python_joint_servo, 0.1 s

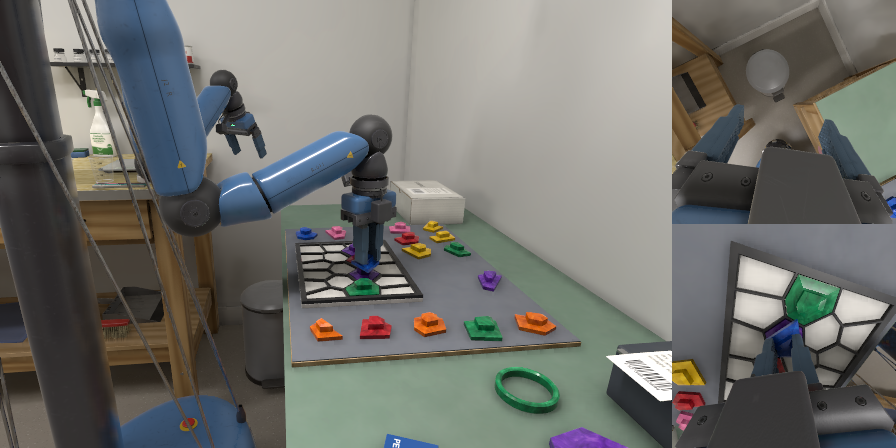R joints 2 1 113 0 -113 77, 433 -225 69, 1 0 -100, -98 -19 -1, 21. L joints 40 -5 137 0 -106 -3, 358 448 177, 33 28 -90, 61 -79 -2, 94. Torso joints 694. Base. Camera 75 -895 377, 38 87 -31, 92 -40 1
right.servo_j([0.028, 0.022, 1.972, 0.005, -1.979, 1.349])
right.gripper.move(0.021)
left.servo_j([0.697, -0.091, 2.395, -0.002, -1.852, -0.049])
left.gripper.move(0.094)
torso.move(0.694)
base.move(0.000, 0.000, 0.000)

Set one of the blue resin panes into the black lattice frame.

right.servo_j([0.023, -0.138, 2.138, 0.006, -1.992, 1.634])
right.gripper.move(0.000)
